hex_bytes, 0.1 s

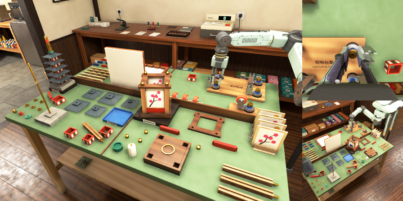R 370 568 1030, 0 100 0, -89 0 46, 24. Base. Camera 642, -3 56 83, 100 5 0

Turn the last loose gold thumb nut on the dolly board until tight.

8008008007FD800AD6D78800800800
